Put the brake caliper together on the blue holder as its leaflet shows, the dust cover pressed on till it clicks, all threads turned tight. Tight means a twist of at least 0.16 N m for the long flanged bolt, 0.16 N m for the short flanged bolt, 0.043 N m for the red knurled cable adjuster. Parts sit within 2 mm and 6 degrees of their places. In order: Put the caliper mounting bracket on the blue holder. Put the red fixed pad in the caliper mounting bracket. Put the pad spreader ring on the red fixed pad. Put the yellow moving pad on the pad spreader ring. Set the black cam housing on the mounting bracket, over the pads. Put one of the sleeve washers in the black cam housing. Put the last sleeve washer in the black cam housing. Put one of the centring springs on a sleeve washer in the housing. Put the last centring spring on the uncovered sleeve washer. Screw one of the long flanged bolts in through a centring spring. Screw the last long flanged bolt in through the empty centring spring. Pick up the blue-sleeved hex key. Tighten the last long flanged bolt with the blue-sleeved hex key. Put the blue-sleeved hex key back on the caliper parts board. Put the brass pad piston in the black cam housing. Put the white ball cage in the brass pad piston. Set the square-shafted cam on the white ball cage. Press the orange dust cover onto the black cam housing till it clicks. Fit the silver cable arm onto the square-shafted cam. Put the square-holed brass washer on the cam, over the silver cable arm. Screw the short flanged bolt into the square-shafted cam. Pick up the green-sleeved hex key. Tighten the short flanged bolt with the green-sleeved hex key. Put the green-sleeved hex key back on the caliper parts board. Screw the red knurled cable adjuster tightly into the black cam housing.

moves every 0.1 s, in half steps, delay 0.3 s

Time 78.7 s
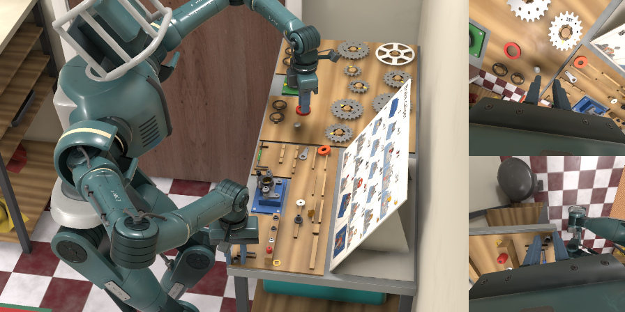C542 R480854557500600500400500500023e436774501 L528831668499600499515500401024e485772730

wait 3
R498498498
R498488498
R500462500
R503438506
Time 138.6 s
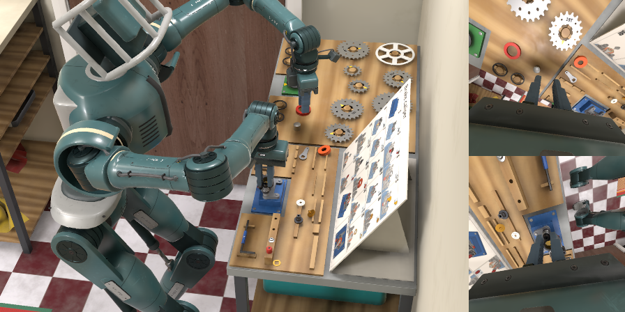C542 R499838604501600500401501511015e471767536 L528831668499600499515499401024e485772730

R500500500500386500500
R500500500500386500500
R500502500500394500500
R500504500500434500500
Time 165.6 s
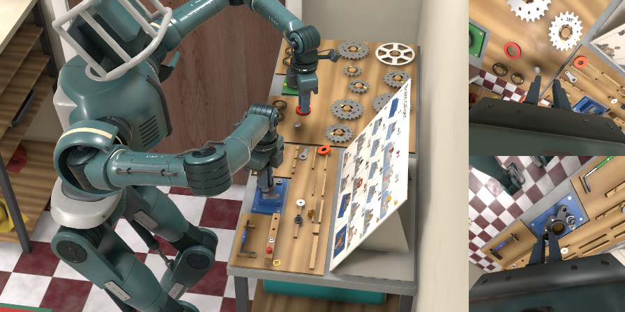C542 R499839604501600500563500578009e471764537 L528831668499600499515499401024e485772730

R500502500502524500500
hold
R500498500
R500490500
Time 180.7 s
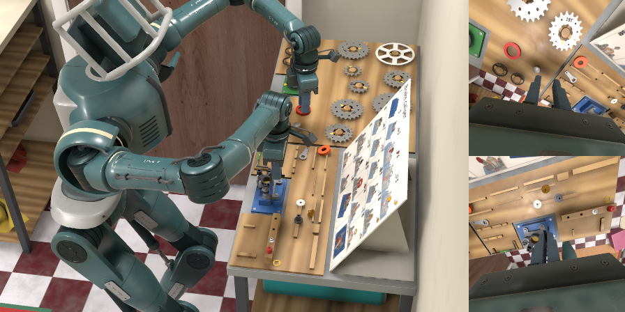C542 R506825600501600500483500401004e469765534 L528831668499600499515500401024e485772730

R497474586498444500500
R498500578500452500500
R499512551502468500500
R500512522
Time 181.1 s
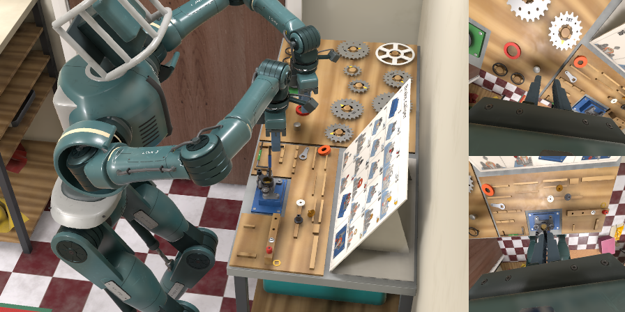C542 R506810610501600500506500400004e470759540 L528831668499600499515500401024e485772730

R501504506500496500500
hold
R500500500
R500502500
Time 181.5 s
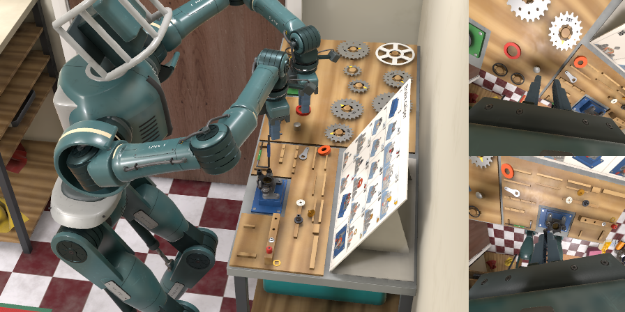C542 R506812619501600500526500403004e475760550 L528831668499600499515500401024e485772730

R498506500502500498500
R498510500503500495500
R500508498
R500506500
R500506502
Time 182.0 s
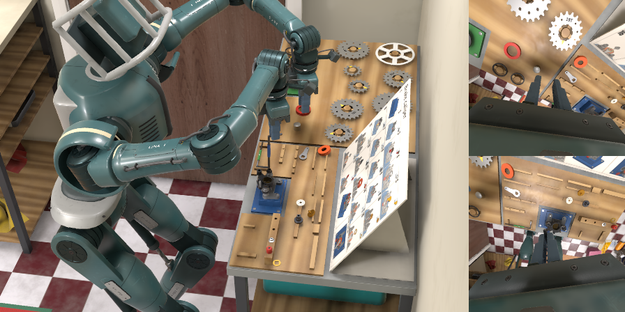C542 R505813619501600500526500403004e475761550 L528831668499600499515499401024e485772730

R500506500
R500506500
R500506500500504500500
R501502496500526500500
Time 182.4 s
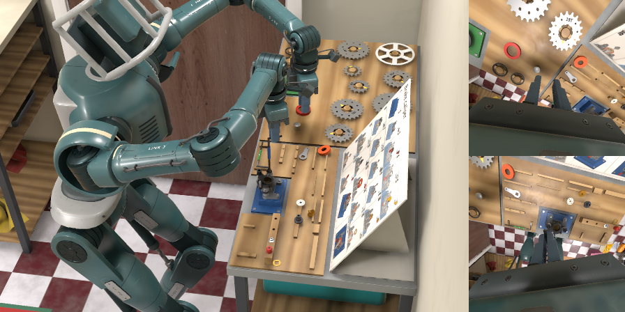C542 R505814619503600501526501403004e475761549 L528831668499600499515499401024e485772730

R501502494500548500500
R501502492500560500500e493484497
R499502492500562500500e491482497
R499500492500562500500e491484495
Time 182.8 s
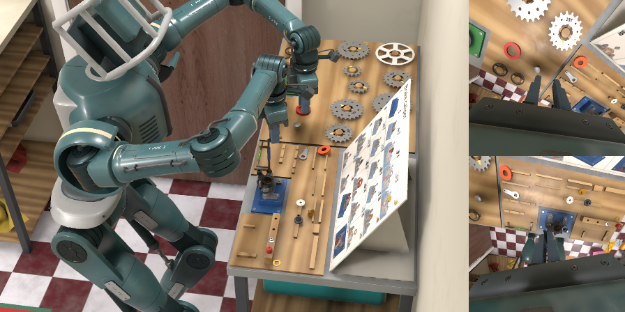C542 R505815619503600501518501402004e475761549 L528831668499600499515499401024e485772730

R499500492500558500500
R499500494500538500500
R499500496500516500500
hold
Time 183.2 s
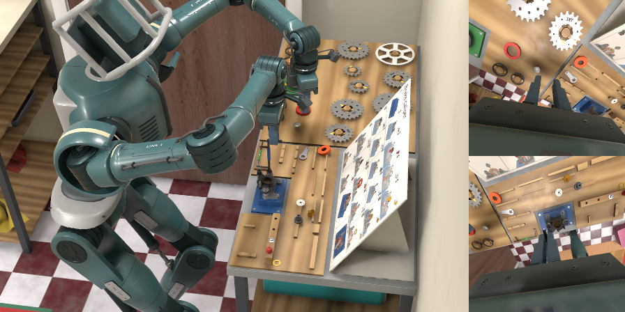C542 R505815617503600500474501403005e473758548 L528831668499600499515500401024e485772730

hold
R500500502500482500500
R503500504500462500500
R503498504500472500500
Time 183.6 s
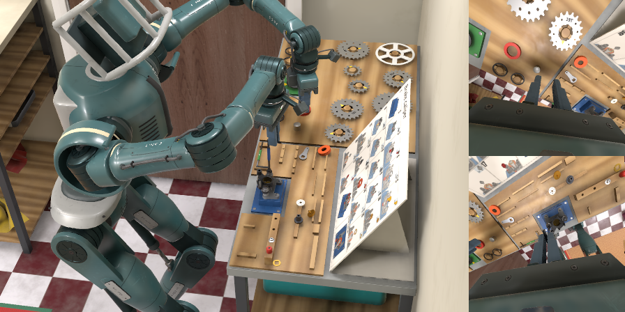C542 R505815617503600500459501409005e473757548 L528831668499600499515499401024e485772730

R500498502500488500500
R500498502500494500500
R500496502500494500500
R500494502500494500500
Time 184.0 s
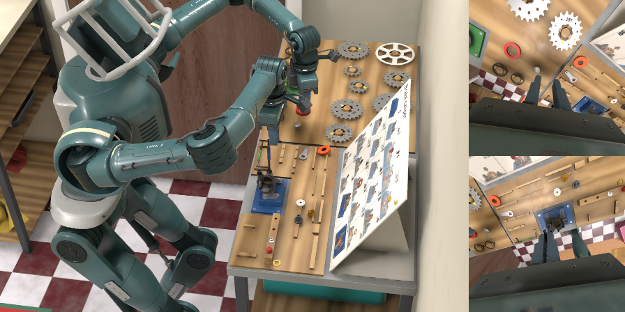C542 R505815617503600501476501403004e473759548 L528831668499600499515500401024e485772730

R500494502500492500500
R500494500500490500500
R500492500500490500500
hold
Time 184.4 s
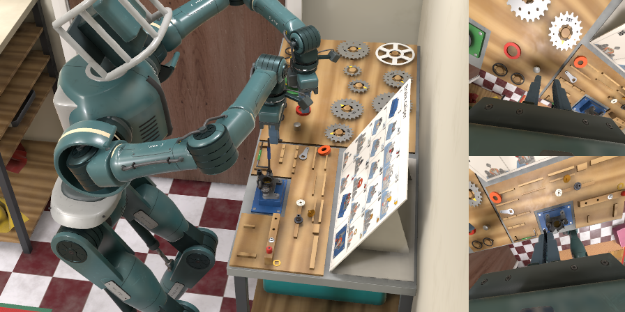C542 R505814617503600500480501402004e473759548 L528831668499600499515499401024e485772730

R500498500500498500500
hold
hold
hold
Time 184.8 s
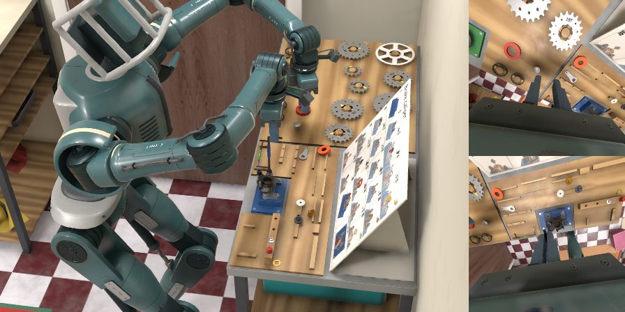C542 R505813618503600501487501401004e473759548 L528831668499600499515499401024e485772730

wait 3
R493494471500502500500
R486490442500504500500
R484496434500504500500
R488506445500504500500e475498452
R494508468
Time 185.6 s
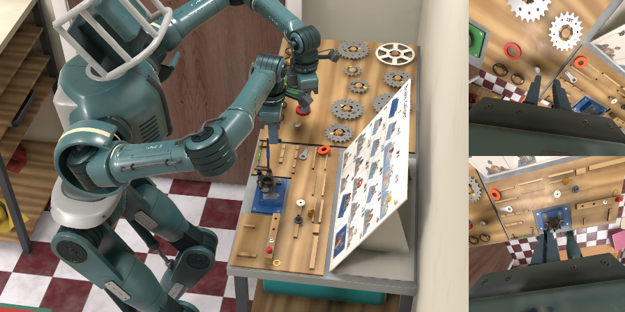C542 R505812613503600501486501401004e472758546 L528831668499600499515499401024e485772730

hold
hold
hold
hold
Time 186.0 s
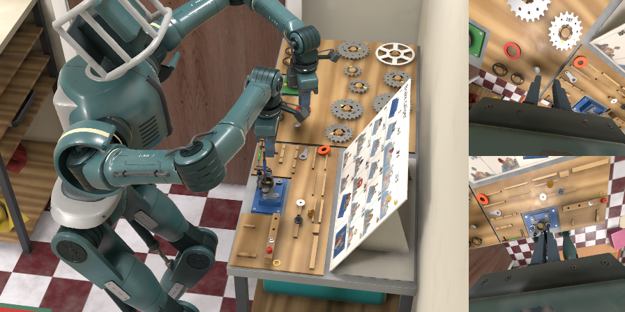C542 R502813604503600501484501401004e468758535 L528831668499600499515499401024e485772730

R500504500
R500508500
R500508500
R500506500
R500504500
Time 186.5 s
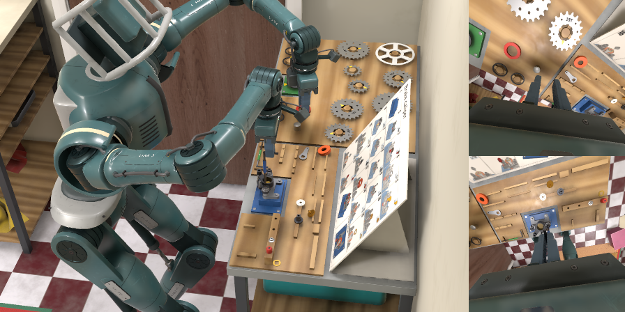C542 R502813604503600501484501401004e468758535 L528831668499600499515499401024e485772730

R500504500
R500504500
R500506500500504500500
R500504498500524500500
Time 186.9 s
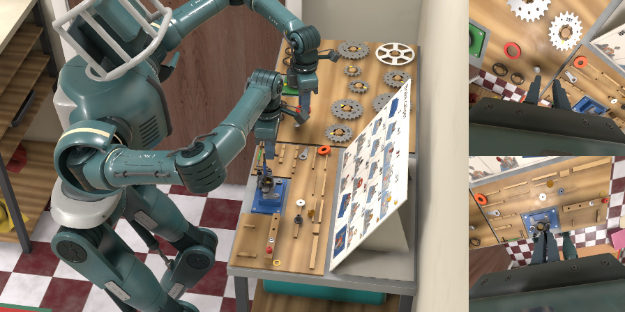C542 R503814604503600501484501401004e468759535 L528831668499600499515499401024e485772730

R497502494500548500500
R497502492500560500500
R497502492500564500500
R495502493500564500500e492482499
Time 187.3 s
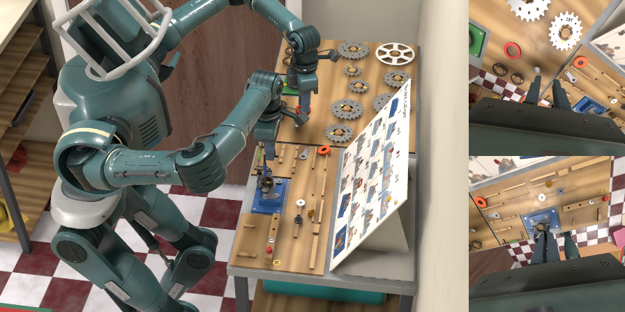C542 R503815604504600501476501403004e468759535 L528831668499600499515499401024e485772730

R495502493500560500500
R495502495500538502505
R497502496500516502500
hold
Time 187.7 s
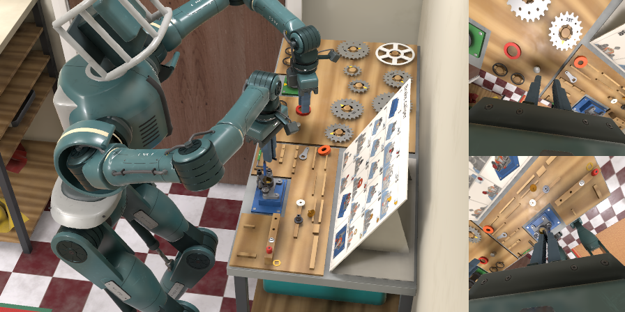C542 R502815602504600499437502423006e466756535 L528831668499600499515499401024e485771730

hold
hold
R500502498500504500505
hold
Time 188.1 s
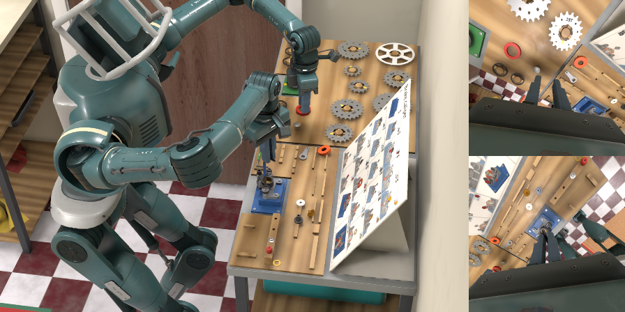C542 R501815602504600499425502433007e466755535 L528831668499600499515499401024e485771730

hold
R502500502498472500500
R505500503498446500500
R503500504500460500505
R502498502500484500500
R500496502500492500505
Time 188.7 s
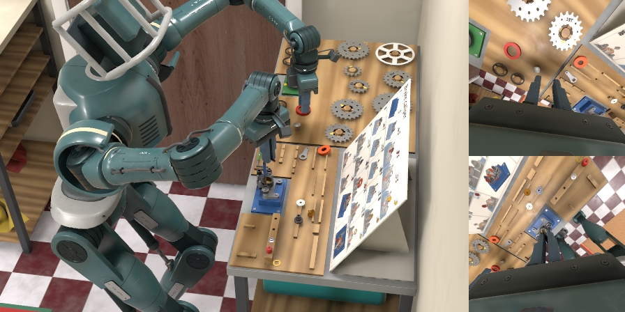C542 R502815602504600499431502427005e466756535 L528831668499600499515499401024e485771730

R500496502500494500500
R500496500500494500500
R500494500500492500500
R502492500500490500500
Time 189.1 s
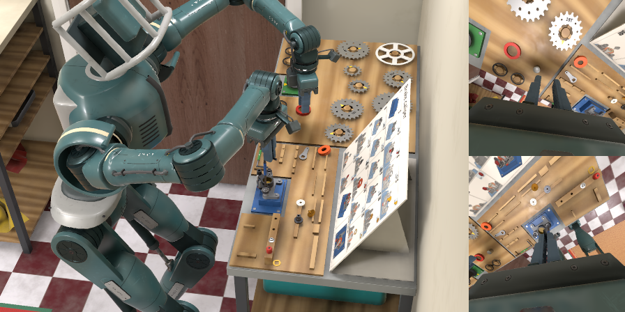C542 R502815602504600500447502415004e467757535 L528831668499600499515499401024e485771730

R502492502500490500500
hold
hold
hold
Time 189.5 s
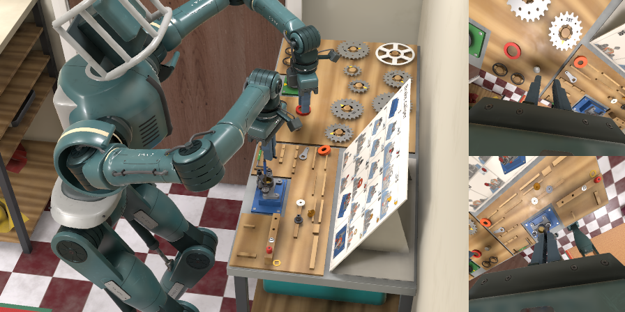C542 R502813602504600500452501412004e467757535 L528831668499600499515499401024e485771730

R486494480500490500500
R474490458500478502500
R460498434499466504500e459504440
R454518423499460504500
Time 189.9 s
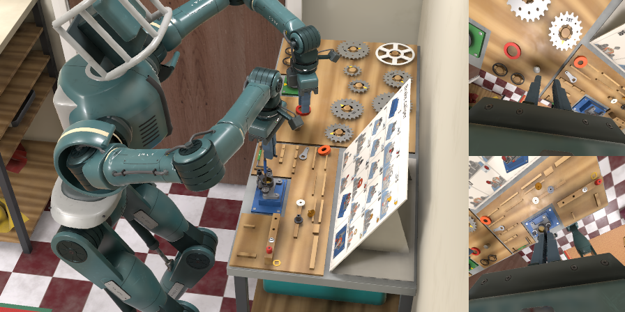C542 R502813602504600500455501411004e467757535 L528831668499600499515499401024e485771730

R463552442499472504500
R480580469498486502500
R492574489498494502500
R497552496
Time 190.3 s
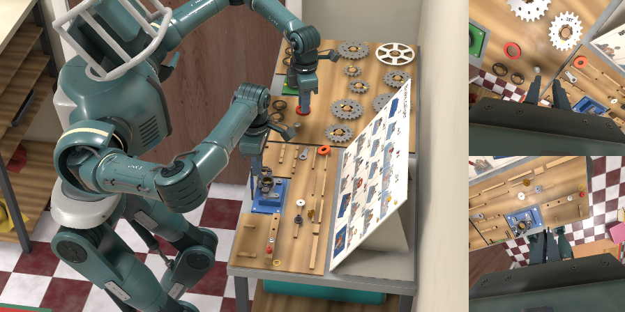C542 R494815588502600500479501402004e459759523 L528831668499600499515499401024e485772730

R500526500
R500508500
hold
R500500500
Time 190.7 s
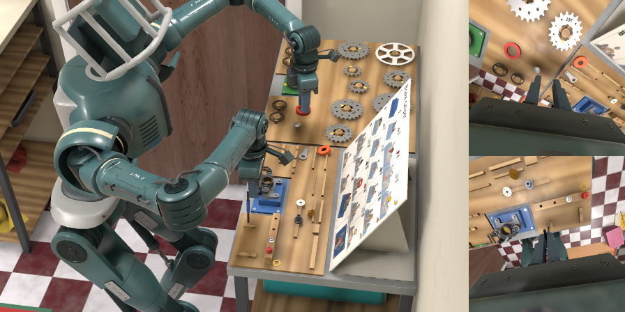C542 R492829585500600499483499402004e458767518 L528831668499600499515499401024e485772730

R500500498500500498509
R498500486
R495500474
R494502467
R491506463
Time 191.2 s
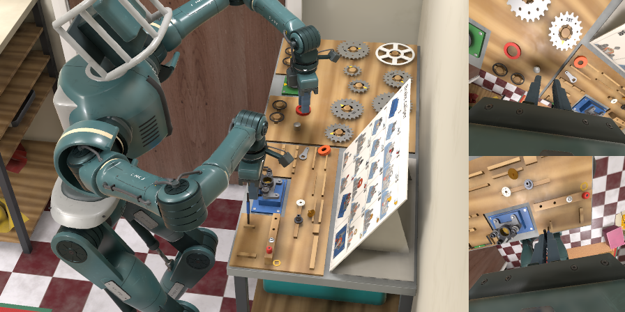C542 R492829585501600499483499402004e458768518 L528831668499600499515499401024e485772730

R491512459e471506475
R492518455e469510473
R492524455e469512475
R490532457
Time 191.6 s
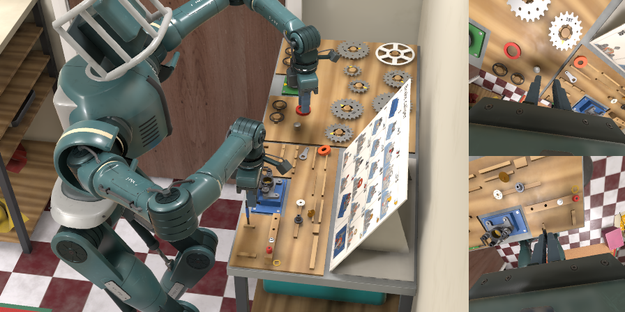C542 R491830579501600500483500402005e453769513 L528831668499600499515499401024e485772730

R491536459
R491540463
R493544471
R496546476
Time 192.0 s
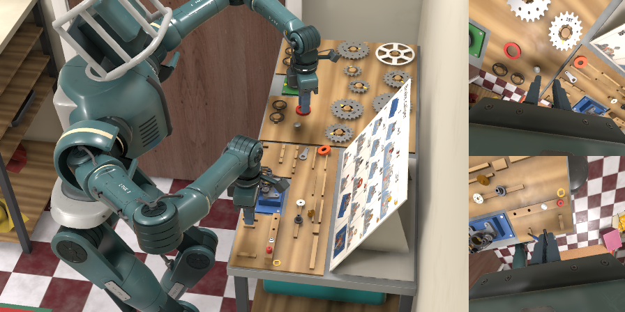C542 R489835569501600500483500402005e446772507 L528831668499600499515499401024e485772730

R497544482
R498540488
R499532494
R499522496
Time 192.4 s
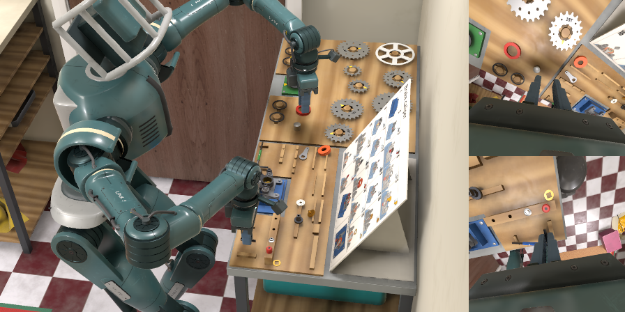C542 R488845562501600500483500402005e442777503 L528831668499600499515499401024e485772730

R500512498
hold
hold
R500500500500500500510
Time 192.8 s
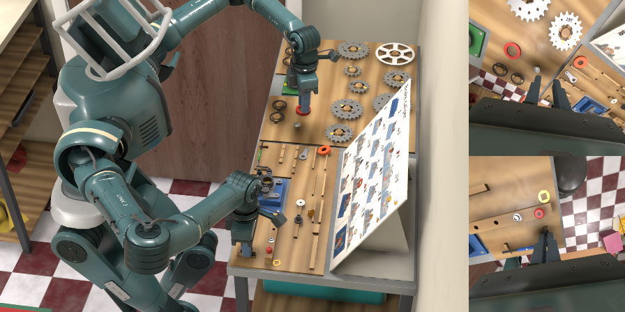C542 R487852560501600500483500402005e441780503 L528831668499600499515499401024e485772730

R500500500500500500508
hold
hold
R500496502
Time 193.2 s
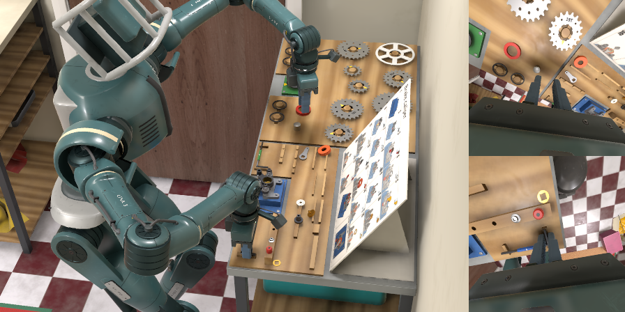C542 R487852560501600500483500402012e441780503 L528831668499600499515499401024e485772730

R500488502
R505474505500498498500
R514456512499498494500
R536458532495494481503e526472518
R565476558490490465500
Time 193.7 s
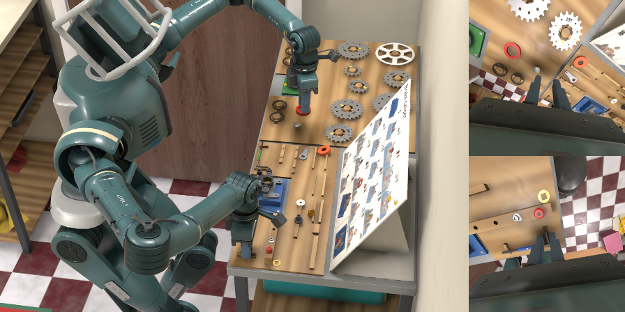C542 R487851561501600500483500402013e441780503 L528831668499600499515500401024e485772730

R583490577488488455500
R588496584487488449500
R588496582485488450500
R588494582483488450500
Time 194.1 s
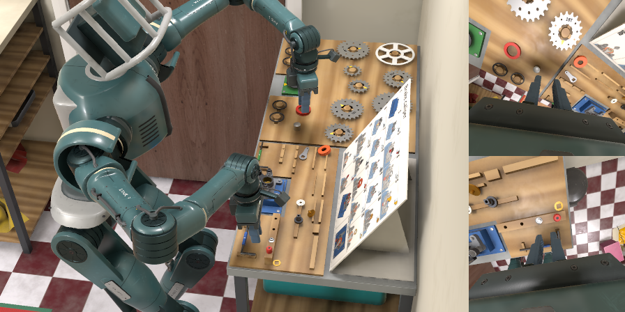C542 R495843568516599496487498401016e447775507 L528831668499600499515500401024e485771730

R573502570486490458500
R547518547491492471500
R522522522495496485500
R510512508
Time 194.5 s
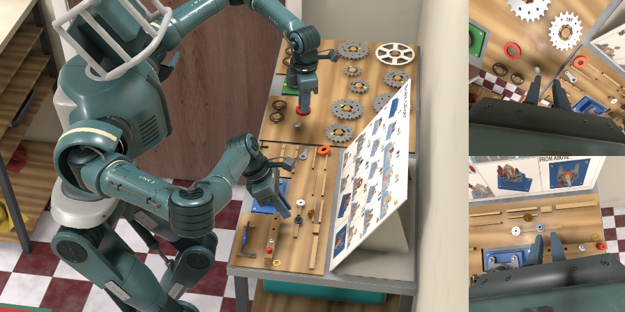C542 R514842586551585489494490401016e465775523 L528831668499600499515500401024e485771730

hold
hold
hold
R514516498501500496500
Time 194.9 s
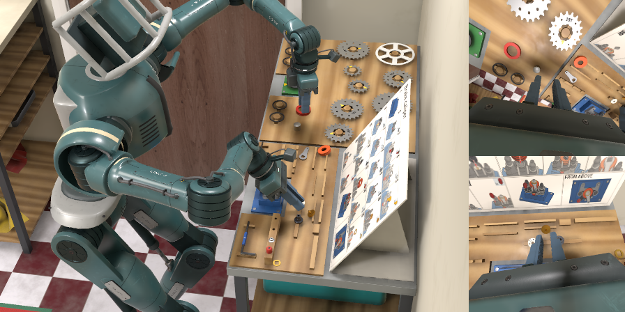C542 R521845593563577487496487401016e471778531 L528831668499600499515500401024e485771730

R526528495503500493500
R522526496
R514516498500500498500
R506508499
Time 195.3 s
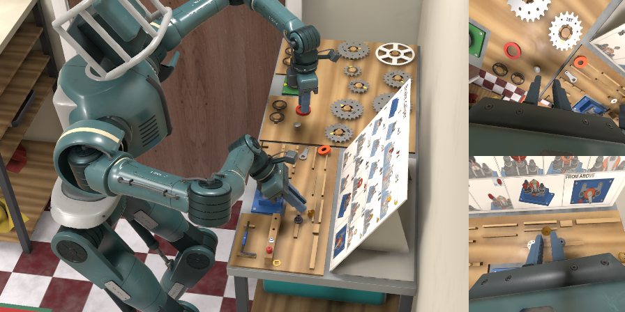C542 R523848592564576488495488401016e471779531 L528831668499600499515499401024e485771730

R502504498500500500484
hold
hold
hold
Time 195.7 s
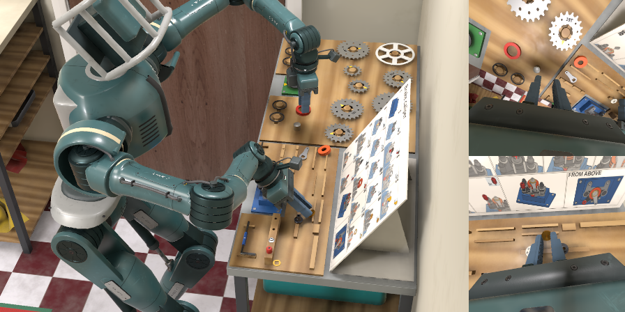C542 R526851592565575488495488401015e471782531 L528831668499600499515499401024e485771730

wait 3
R498496500
R496490501
R496468503
R496444503
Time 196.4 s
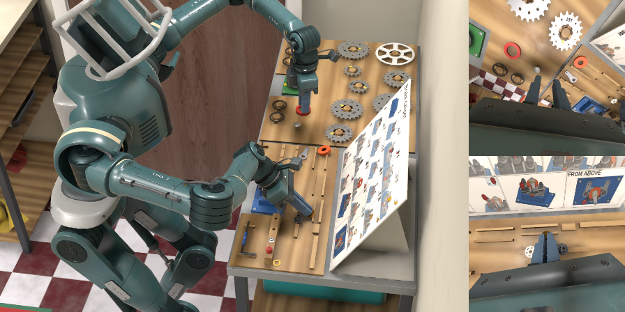C542 R526851592565575488495488401004e471782531 L528831668499600499515499401024e485771730

R491424508503500504500e489450496
R481420518506504513500e490446502
R452442541511510530500e500458514
R424470562519512547500
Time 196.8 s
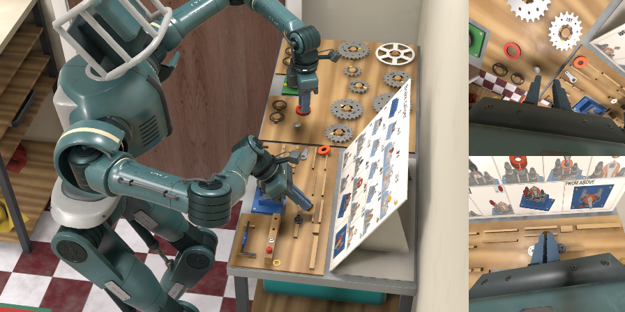C542 R525844592565575488495488401004e470778530 L528831668499600499515499401024e485771730

R407490573520516555500
R409504573518516556500
R438524552511512541500
R470538524506506521500
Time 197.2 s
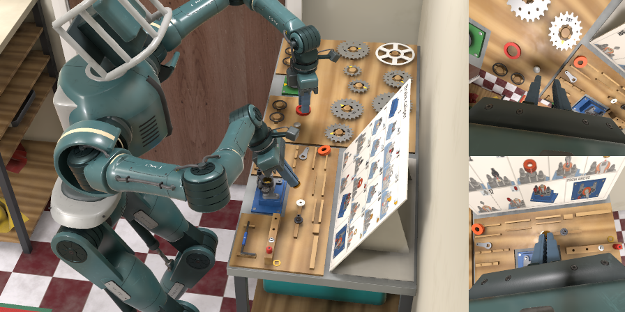C542 R515831600547588492491495400004e470769533 L528831668499600499515499401024e485772730

R487530508
hold
hold
hold
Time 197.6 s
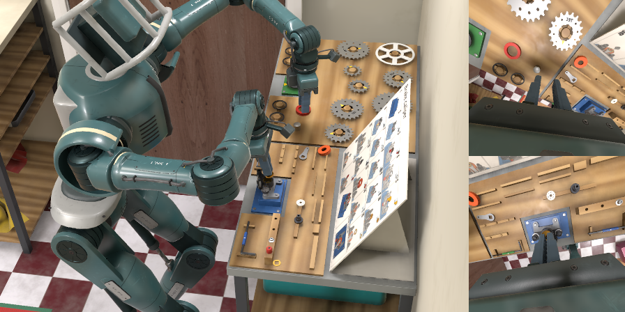C542 R501835611519598497483500401004e474773539 L528831668499600499515499401024e485772730

R502506498
R500510500
R500510500
R500508500
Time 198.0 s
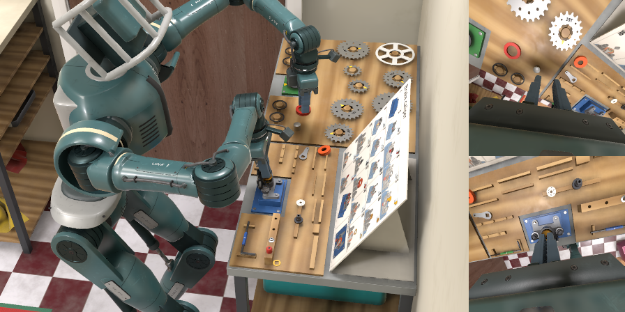C542 R500837611518598497483500401004e475774540 L528831668499600499515500401024e485772730

hold
R500502500
R498502500
R496502501
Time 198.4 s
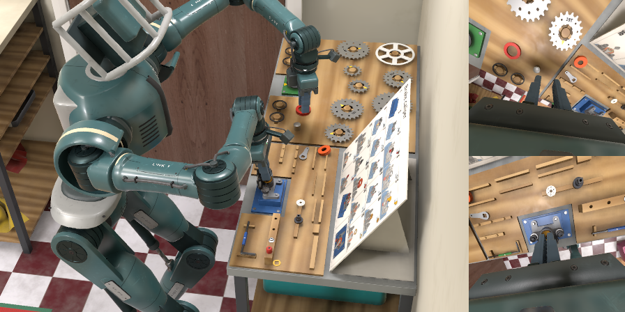C542 R500839611518598497483500401004e475775539 L528831668499600499515499401024e485772730

hold
R498502500
R498502500501500508500
R500504500502500514500
